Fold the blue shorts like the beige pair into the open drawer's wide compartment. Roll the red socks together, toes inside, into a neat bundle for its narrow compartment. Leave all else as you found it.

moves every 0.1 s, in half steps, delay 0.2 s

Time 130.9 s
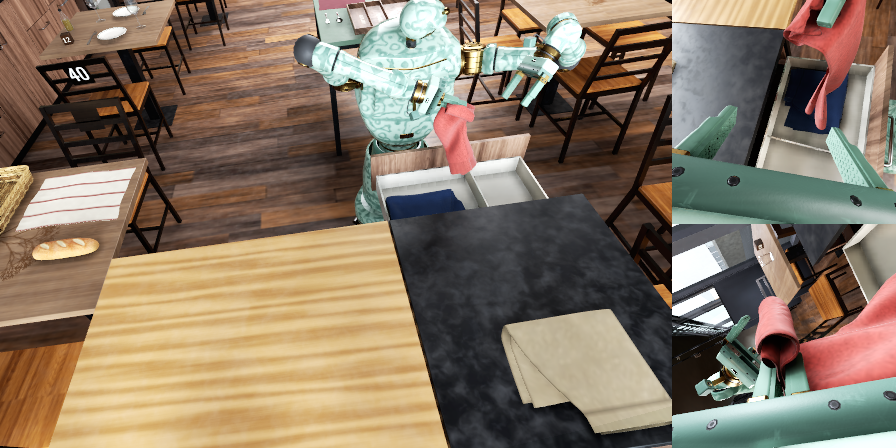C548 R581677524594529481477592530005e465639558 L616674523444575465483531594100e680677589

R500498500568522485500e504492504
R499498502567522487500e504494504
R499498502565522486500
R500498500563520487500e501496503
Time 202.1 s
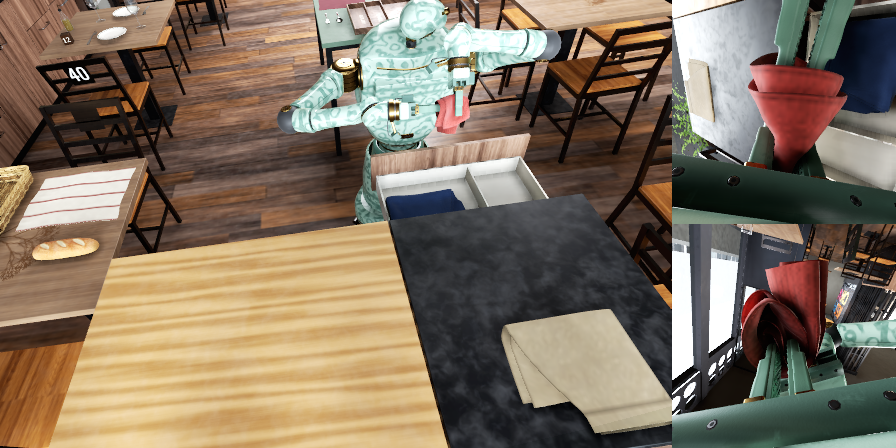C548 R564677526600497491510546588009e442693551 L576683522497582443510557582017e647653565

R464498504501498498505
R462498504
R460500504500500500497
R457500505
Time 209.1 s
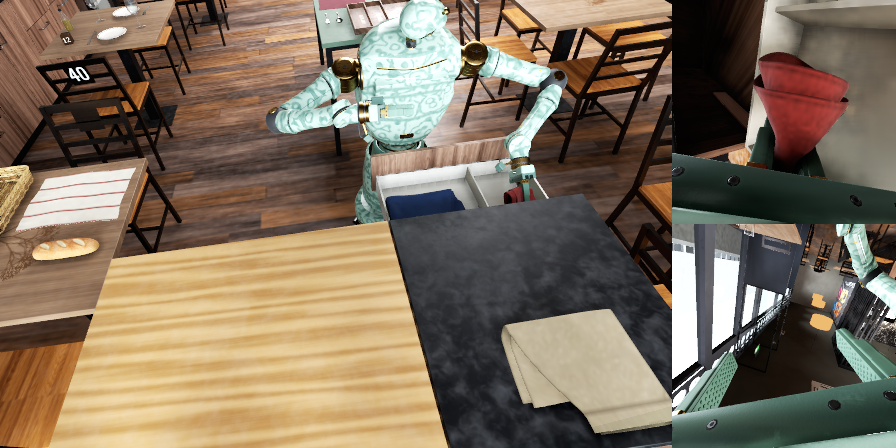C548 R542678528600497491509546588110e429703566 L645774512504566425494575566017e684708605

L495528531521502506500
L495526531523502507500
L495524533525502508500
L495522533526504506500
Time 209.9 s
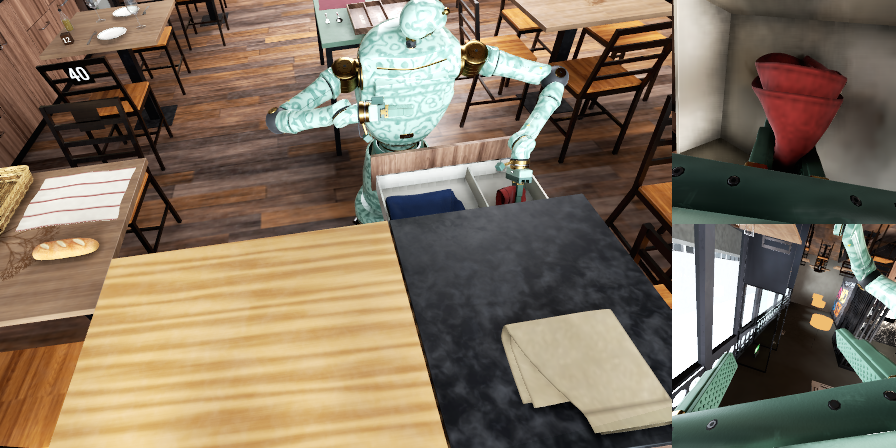C548 R542678528600497491509546588110e429703566 L644785525494587451492549587017e685705605

L497508528527500505500
L496506525528500503500
L497504523528500503500
L497502519525500504500e494492477
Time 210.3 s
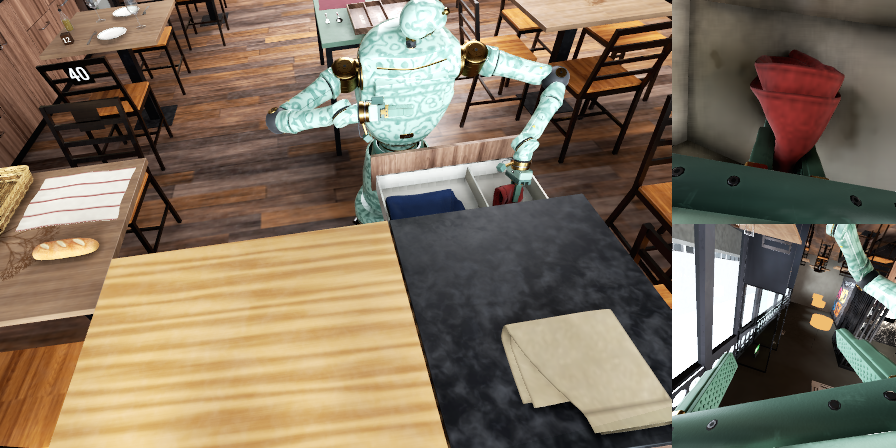C548 R542678528600497491509546588110e429703566 L643787530492594466491533594017e685705603

L497502519525500504500
L500502518523500503500
L498502517523500503500
L497500514521500502500
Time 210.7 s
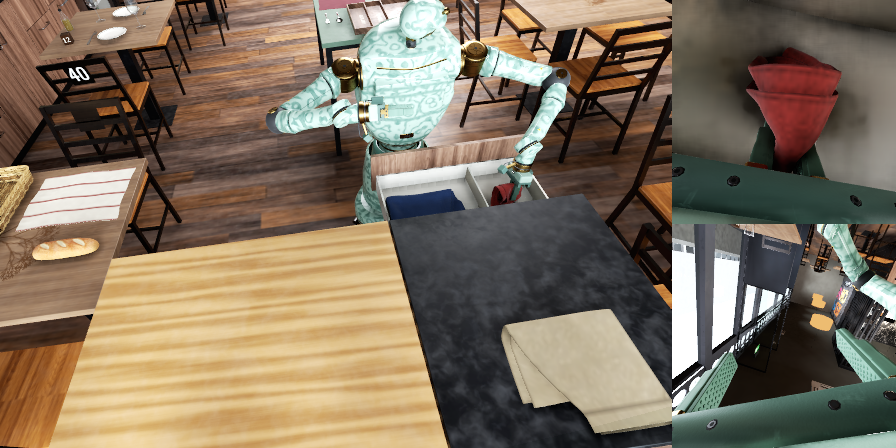C548 R542678528600497491509546588110e429703567 L643788534490598485490514599017e684704598

L498498513520500501500
L499498511519500503500
L500500509515500501500
L500500504509500500500
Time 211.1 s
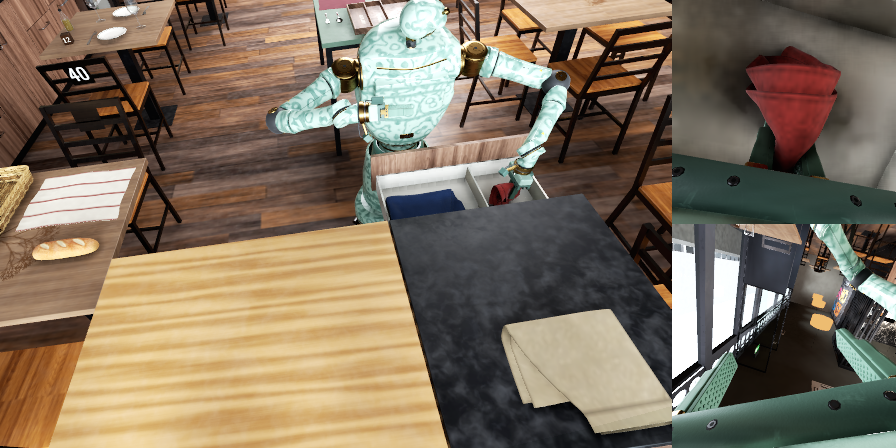C548 R542678528600497491509546588110e429703566 L642788538488599503491496599017e682704594

hold
hold
hold
hold
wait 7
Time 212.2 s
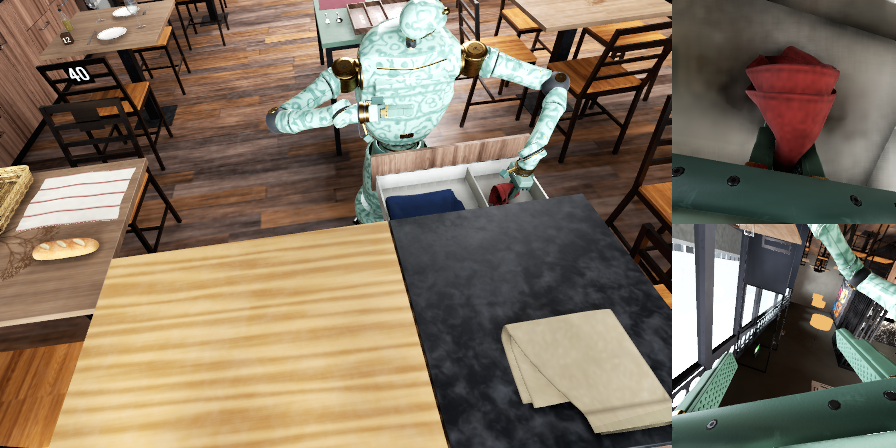C548 R542678528600497491509546588110e429703566 L642789538487599508491491599017e681704592

L499502502499500497500
L500506504498500495500
L499508506499500493500
L500506504499500493500
hold
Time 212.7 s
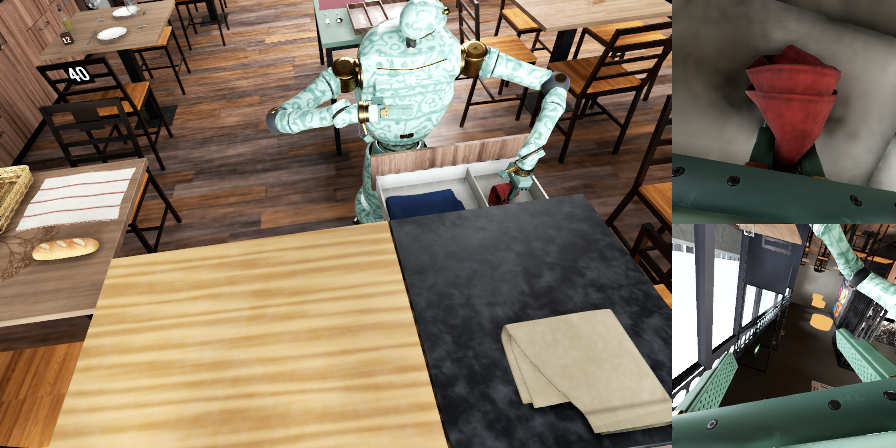C548 R542678528600497491509546588110e429703566 L642790539490599507490492599017e681704592

hold
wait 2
L499500502500500500540
L499500502500500500540
L500500500500500500537
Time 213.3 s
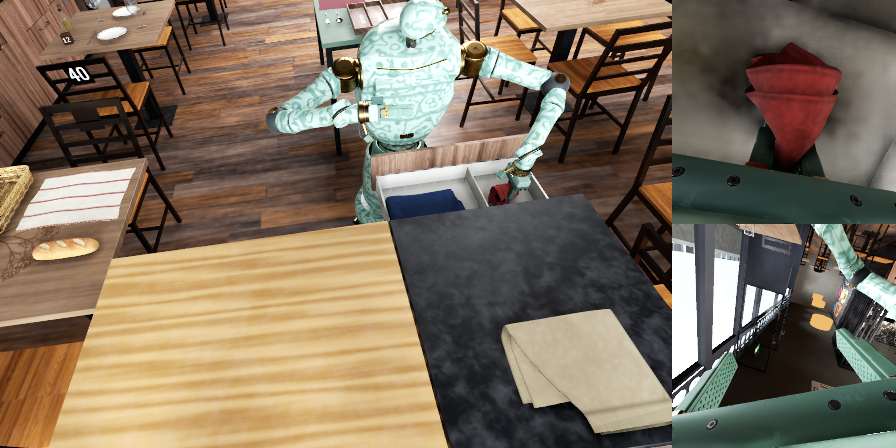C548 R542678528600497491509546588110e429703566 L642790539492600506490493599017e681705592

hold
hold
hold
hold
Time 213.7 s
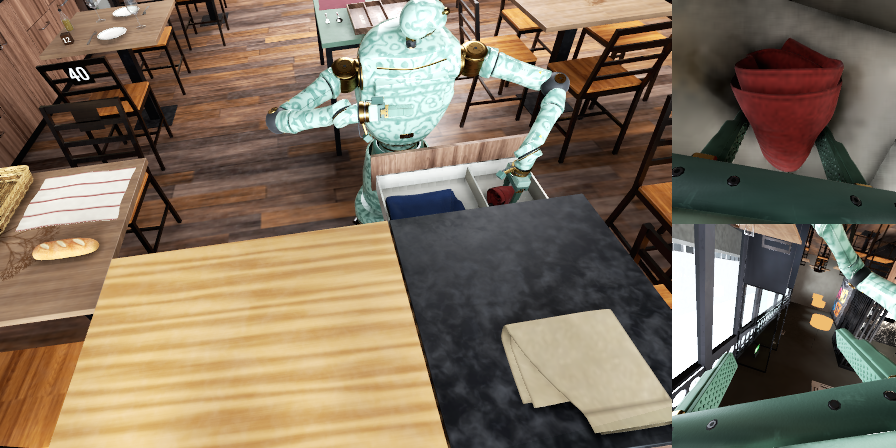C548 R542678528600497491509546588110e429703566 L642790539492600506490493599072e681705592

hold
hold
hold
hold
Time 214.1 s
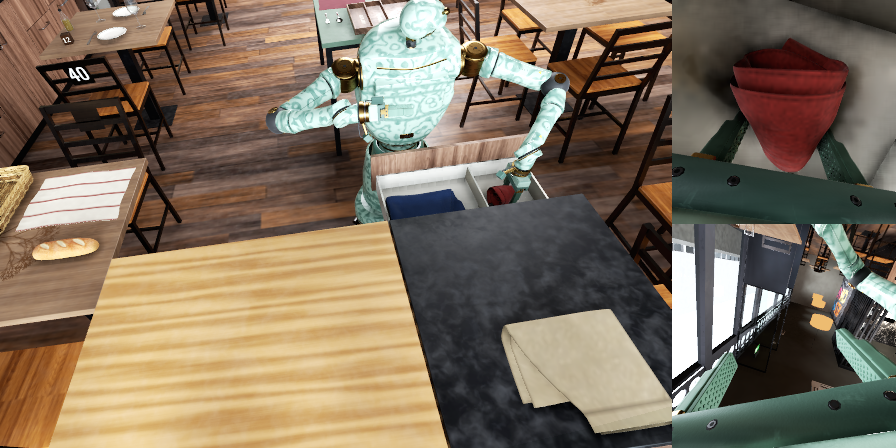C548 R542678528600497491509546588110e429703566 L642790539492600506490493599072e681705592

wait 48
L499498502500500500537
hold
hold
hold
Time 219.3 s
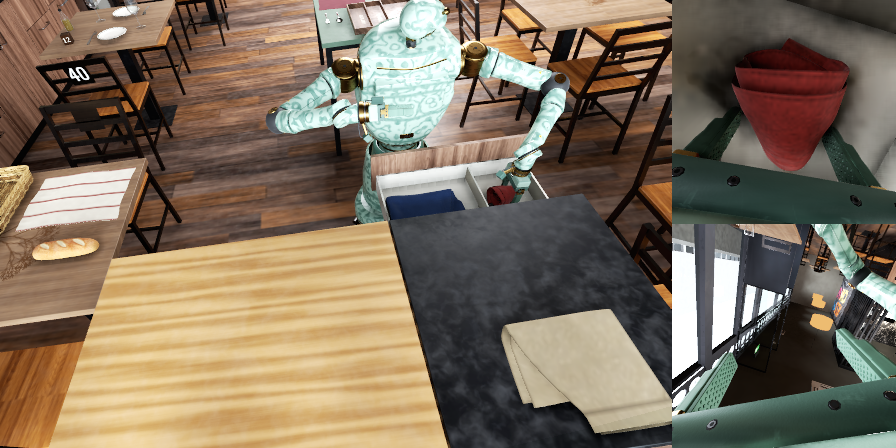C548 R542678528600497491509546588110e429703566 L642790539492600506490493599090e681705592

hold
L500490500
L501476503
L500462504497500501500
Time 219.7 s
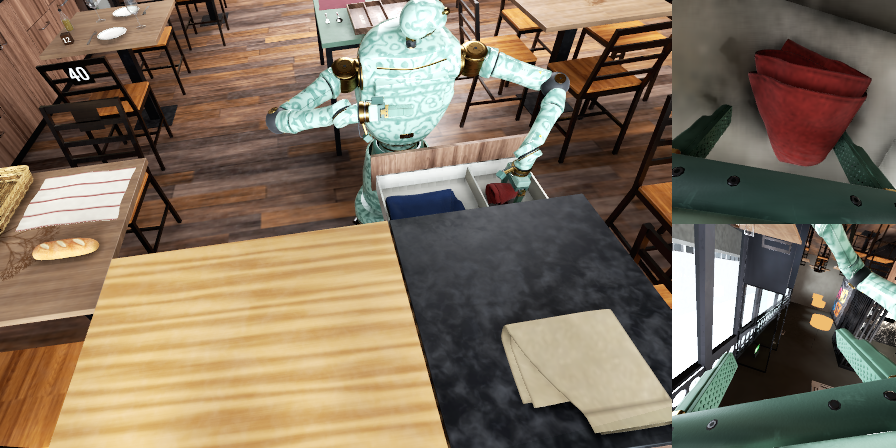C548 R542678528600497491509546588110e429703566 L642790539492600506490493599109e681705592

L498454504
L495450502496500503500
L492448503496500507500
L490446502496500509500
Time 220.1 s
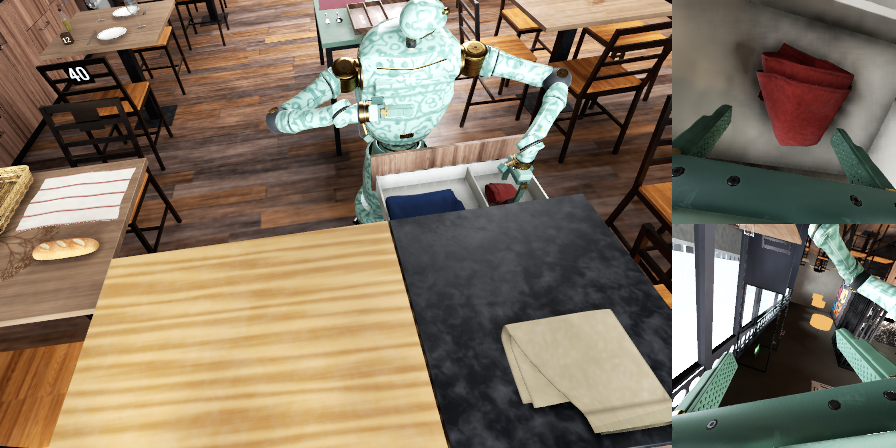C548 R542678528600497491509546588110e429703566 L642781540492600505490495599109e682702594

L487448503496500509500
L484448501496500509500
L484452501497500510500
L484456501498500508500
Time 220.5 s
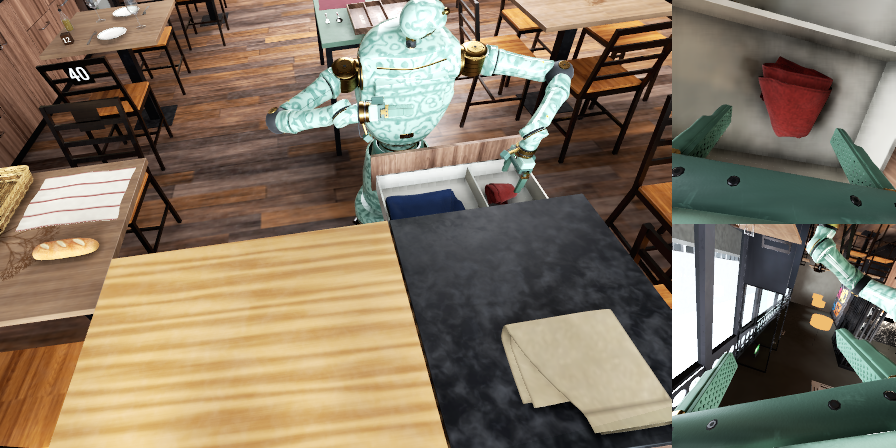C548 R542678528600497491509546588110e429703566 L639770540485599501491498600109e685698599

L484462501496500507500
L488474501
L495488502
hold
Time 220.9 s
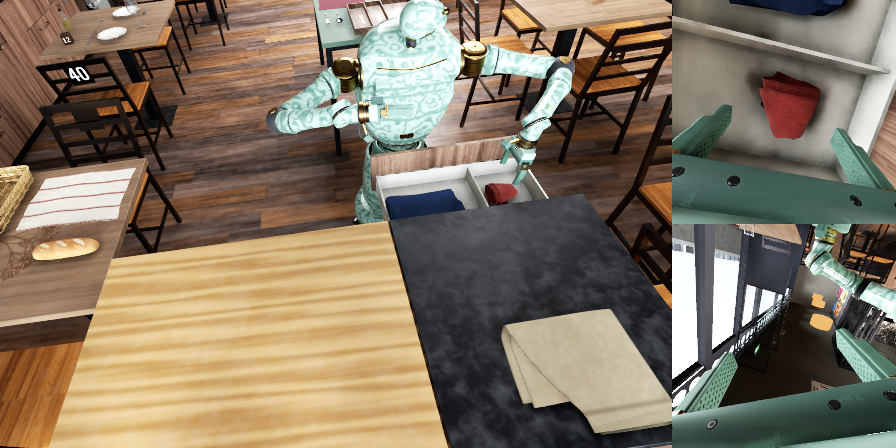C548 R542678528600497491509546588110e429703566 L636761540480598499491500600109e686695601

hold
hold
L514476503497500501500
L530450502496500500500
L538432504496500498500
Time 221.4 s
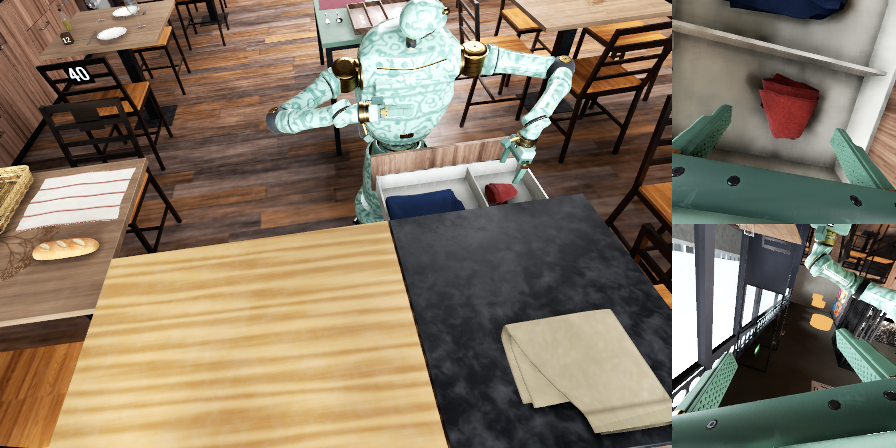C548 R542678528600497491509546588110e429703566 L636760540480598498491500600109e686695601

L541426503495500497500
L546422503495500497500
L547420504495500497500
L547420501495500497500
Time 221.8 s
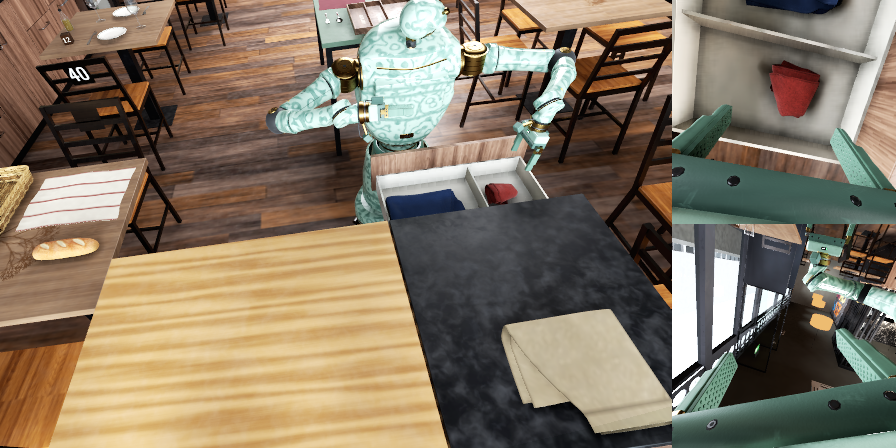C548 R542678528600497491509546588110e429703567 L644746540481598494491504599109e688691608

L544424502495500497500
L538432504496500498500
L532444503496500498500
L518468500
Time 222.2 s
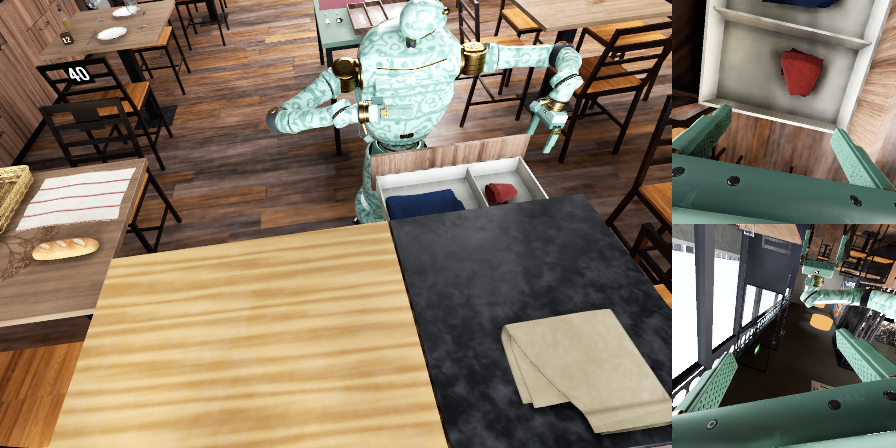C548 R542678528600497491509546588110e429703566 L654729541483598490491508599109e689687613

L504490500
hold
hold
hold
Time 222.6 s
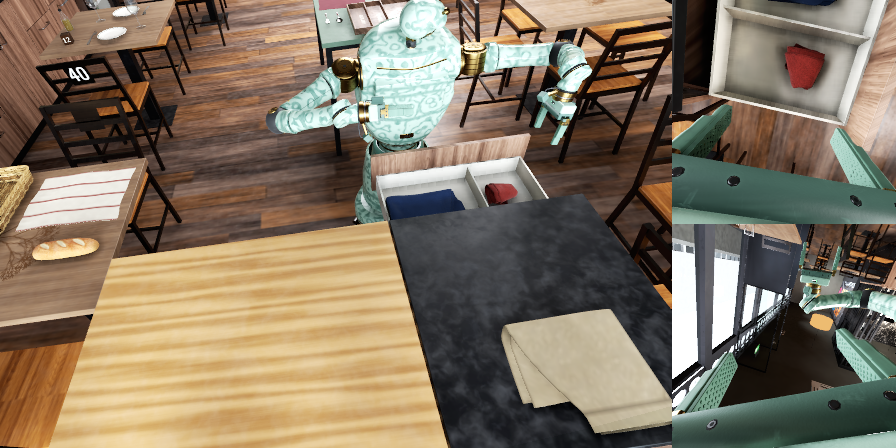C548 R542678528600497491509546588110e429703566 L658721541483598489491510599109e689686614

hold
hold
hold
hold
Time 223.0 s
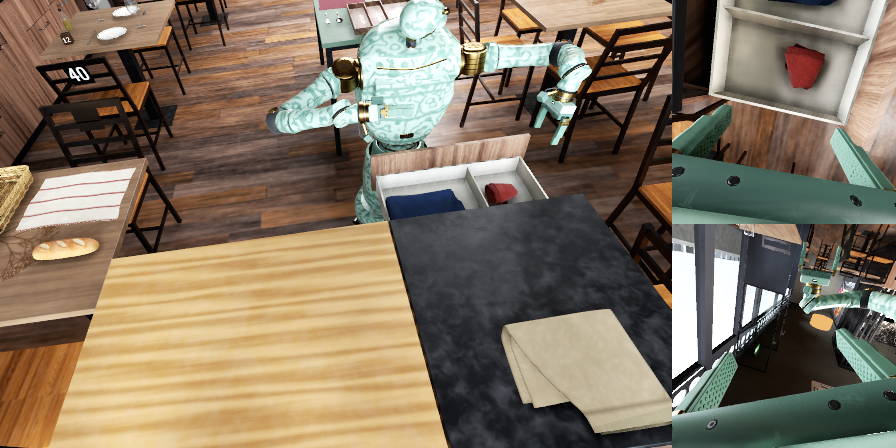C548 R542678528600497491509546588110e429703566 L658721541483598489491510599109e689686614

hold
hold
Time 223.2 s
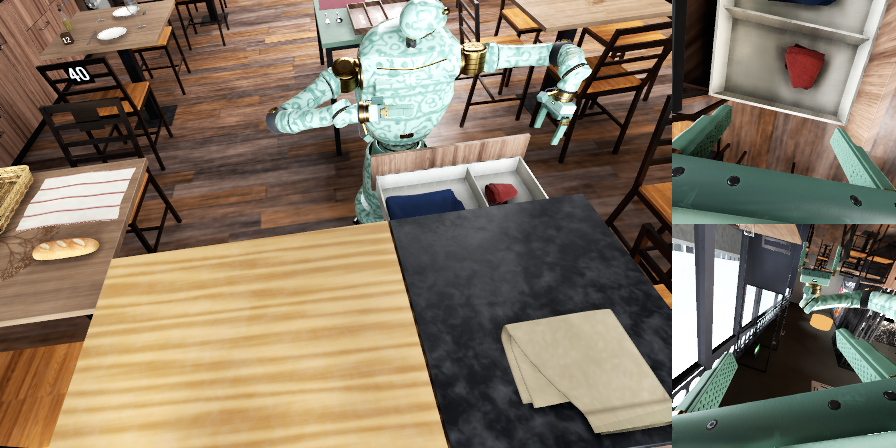C548 R542678528600497491509546588110e429703566 L658721541483598489491510599109e689686614

hold
hold
hold
hold
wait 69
done
